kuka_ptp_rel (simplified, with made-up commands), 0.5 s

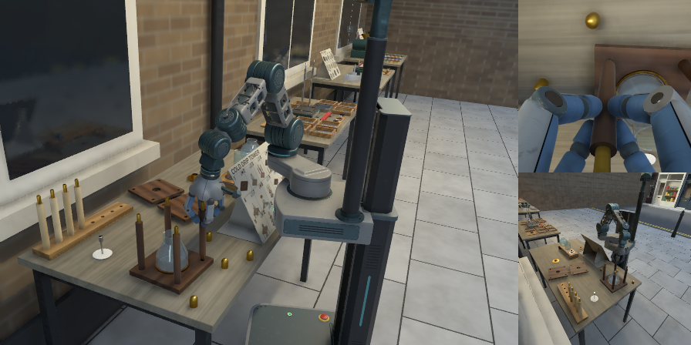R joints 51 -114 28 104 15 48 27, 392 188 177, 14 -10 -99, 90 44 8, 17, tips 0 -17 157, 18 0 157, 0 19 157, -18 0 156. Torso joints 593. Base. Camera 148 1345 835, 6 -92 -39, -99 -9 6

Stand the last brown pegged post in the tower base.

PTP_REL {A1 0.03, A2 0.09, A3 0.96, A4 0.31, A5 -0.38, A6 -1.26, A7 0.39}
GRIP(1.7)
